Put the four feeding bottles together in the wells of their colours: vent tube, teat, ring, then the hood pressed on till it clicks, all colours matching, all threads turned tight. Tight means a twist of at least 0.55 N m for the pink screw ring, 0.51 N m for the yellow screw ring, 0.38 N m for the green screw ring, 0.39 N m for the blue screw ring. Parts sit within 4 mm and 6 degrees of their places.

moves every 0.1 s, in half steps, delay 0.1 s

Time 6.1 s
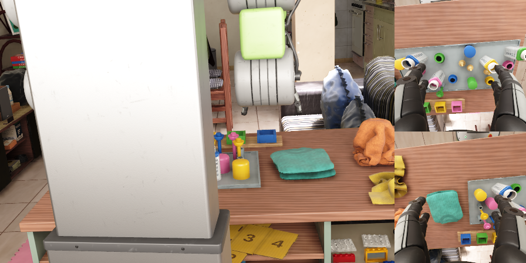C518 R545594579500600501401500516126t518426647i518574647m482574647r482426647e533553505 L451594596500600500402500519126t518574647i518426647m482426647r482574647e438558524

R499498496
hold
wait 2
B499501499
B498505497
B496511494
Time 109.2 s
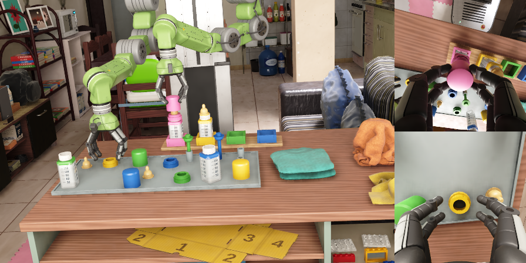C518 R415641640500600500402500519064t518460647i518540647m482540647r482460646e434566714 L471606680500600500599500511031t519523646i518476646m482475646r482524646e523564733

hold
hold
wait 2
L503512508t499480493i500528489m500529489r500472489
L502524511500504500500t499475489i500536483m500536483r500464483
L503524508500516500500t499474489m501537483
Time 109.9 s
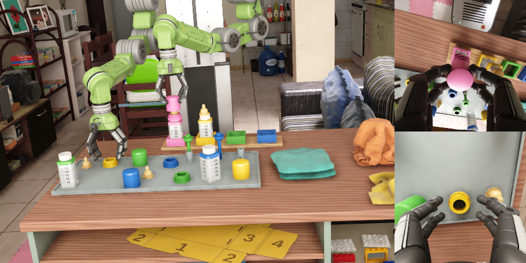C518 R415641640500600500402500519064t518460647i518540647m482540647r482460646e434566714 L471607680500600500599500511031t519523646i518476646m482475646r482524646e524565733

L502516503500530500500
L501512502500536500500
L501508502498536501500
L501506502498536501500
L502508503500534500500
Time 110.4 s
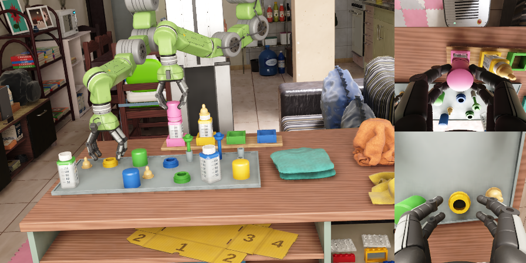C518 R415641640500600500402500520064t518460647i518540647m482540647r482460646e434566714 L471612681500600500599500486030t519523646i518476646m482476646r482524646e524569734

L502514503500522500500
L501524502
L502534503
L502542503
hold
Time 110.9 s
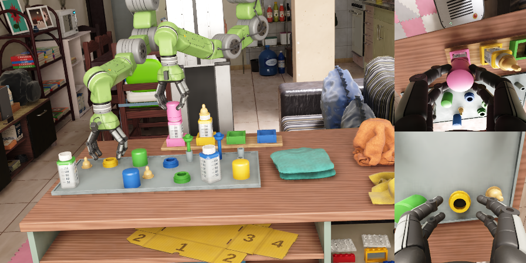C518 R415640641500600500402500519064t518460647i518540647m482540647r482460646e434566714 L471613681499600498595500469030t519523646i518477645m482476645r482523645e524571733

hold
L502530503
L502522503
L502514503
L502506503
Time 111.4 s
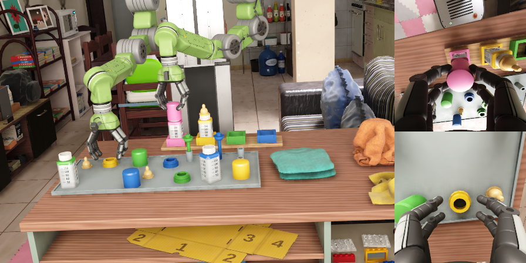C518 R415641640500600500402500519064t518460647i518540647m482540647r482460646e434566714 L471613681500600499595500469030t519523645i518477645m482476645r482524645e524571733

L502504503
hold
hold
L501498502500500500500
hold
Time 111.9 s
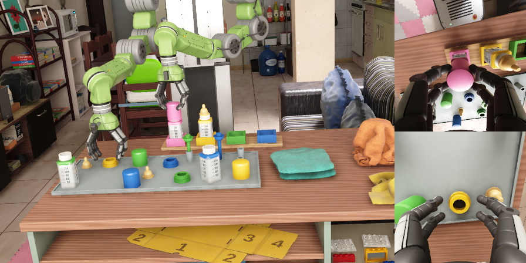C518 R415641640500600500402500520064t518460647i518540647m482540647r482460646e434566714 L471613681500600500595500469030t519523645i518477645m482476645r482524646e524570733

L501500502
hold
hold
R504510502t500503500i500497500m500497500r500503501 L502502503t499482494i500526490m500527490r500474490
R504520502t500505500i500495500m500495500r500505501 L502506503500498500500t500495498i500508498m500508498r500492498
R504522502t500505500r500505500 Lt500501500i500499500m500499500r500501500
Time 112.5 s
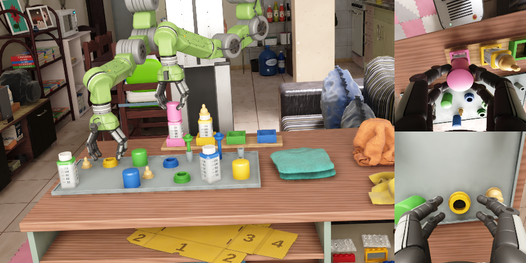C518 R415641640500600500402500519063t518460647i518539647m482540647r482460646e434566714 L471613681500600500595500469030t519523646i518477645m482476646r482524646e524570733

R503520501t500505500i500495500m500495500r500505500 Lt500501500i500499500m500499500
R501514502t500506500i500495500m500495500r500505500 L502502503500498500500t500501500i500499500m500499500r500501500
R501508502t500506500i500495500m500495500r500505500 L502494503t500502500i500498500m500498500r500501500
Rt500506500i500494500m500494500r500505500 L501470502t500506500i500493500m500494500r500506500
Rt500506500i500494500m500494500r500506500 L506444498t499511500i500488500m500489500r500511500
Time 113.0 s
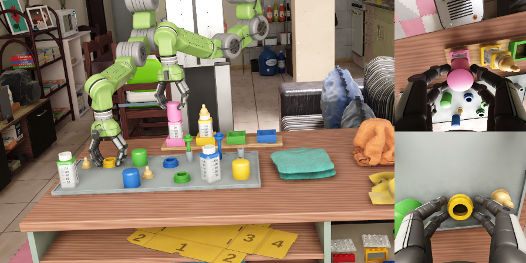C518 R415646640500600500402500520047t518469647i518532647m482533647r482468647e434568713 L471613681500600500596500471036t519526646i518474646m482473646r482527646e524570734

Rt500506500i500494500m500494500r500505500 L530440487501502502500t499509501m500491501
Rt500506500i500494500m500494500r500506500 L561456472501504502500i500495501m500495501r500505501
Rt500501500i500494500m500498500r500506500e499498498 L593486458500508500500e529506492
Rt500502499i500498499r500501499 L612514447499510498500
Rt500508497i500491497m500490497r500508497 L618524443501510497500
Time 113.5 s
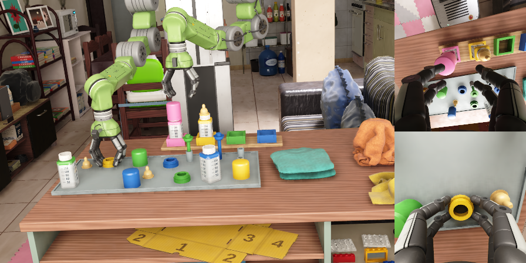C518 R415646640500600500402500519035t518475647i518527647m482528647r482474647e434568713 L482602675499600500595501468057t518536647i518463646m482463647r482536647e528565733

R501496502t500513496i500484495m500482495r500515495 L617520444502508499500
R501476502t500516494i500478492m500477492r500521493 L615520445500508500500
R504448502i500479493 L613520446499510498500e526512477
R513416505500496500500t500515495m500479493e501484502 L613518446499510498500e526496477
R525392507500492500500e505494504 L615518445497510499500e527492472
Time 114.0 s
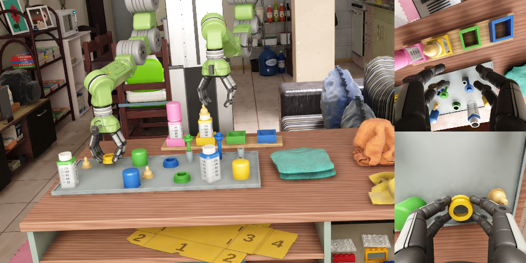C518 R416641640500600500402500519032t519477646i518525646m482526646r482476646e434566714 L513608659499600501591501459057t518537647i518464647m482464647r482536647e536570728

R545390513501486502500 L617520444496510498500e528500463
R567398517501480502500 L616520442498510497500e527510452
R591422522502472499500e531478520 L614524443499510498500e516512470
R606448531502466499500 L609532447497508499500
R614468538503462501500 L596546453499508498500
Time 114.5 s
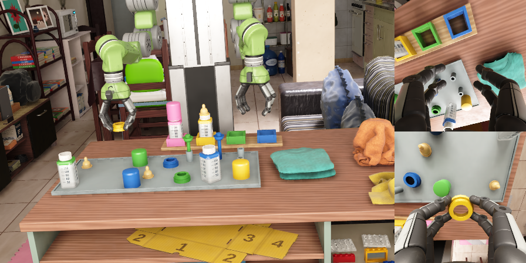C518 R430615643500600499400500504032t519477646i518525646m482526646r482476646e440561720 L544614643499600501587501451057t518537647i518464647m482464647r482536647e544569718

R617482543503460501500 L578558461498506497500
R618488547502460499500e520494515 L547552477496504498500e517534479
R615488554502460499500 L519536492
R613488561501460497500 L502518499
R610488565501460497500
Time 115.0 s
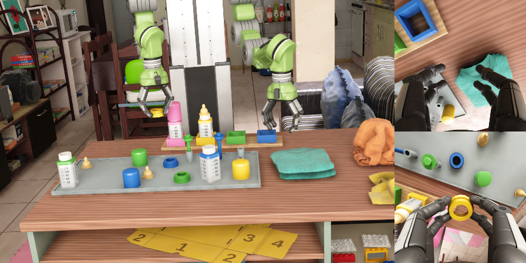C518 R461609654499600500405499468032t519477646i518525646m482526646r482476646e450561729 L561626634499600501585501447057t518537647i518464647m482464647r482536647e550575710

R607490567502462499500
R604492569502462499500 L498500501
R597496569502462499500
R584498566502466499500
R559504550502476499500
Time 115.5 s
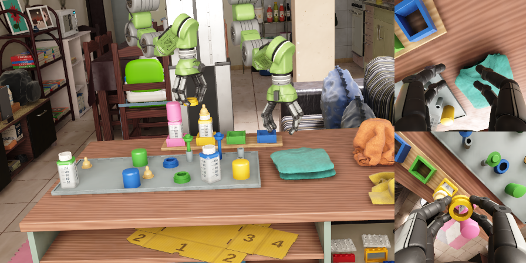C518 R490607671499600499423499437032t519477646i518525646m482526646r482476646e455564738 L561627634500600500585500447057t518537647i518464647m482464647r482536647e550576710

R530508530502486499500
R512506514
hold
hold
hold
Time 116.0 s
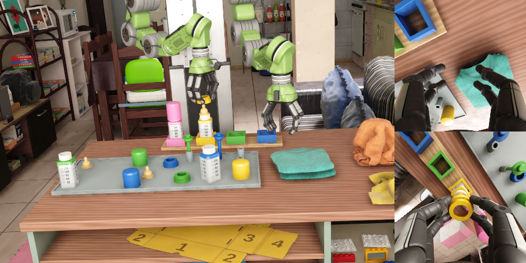C518 R499608678499600500431499428032t519477646i518525646m482526646r482476646e457565740 L561627634500600500585500447057t518537647i518464647m482464647r482536647e550576710

hold
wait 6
R497500502 L497498502
hold
hold
L498498501
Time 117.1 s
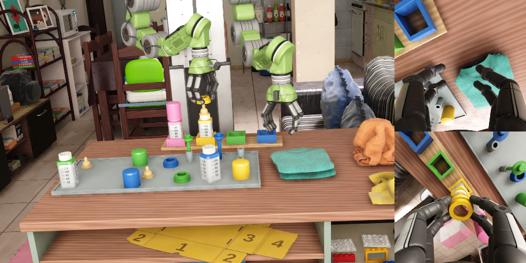C518 R498608678500600500431500428032t519477646i518525646m482526646r482476646e456565740 L561627634500600500585500447057t518537647i518464647m482464647r482536647e550576710

hold
R499502503
R499524503
R499546503
R499552503i501479493m501479493r501519494
R499544503t499514496i501479493m501479493r501519494
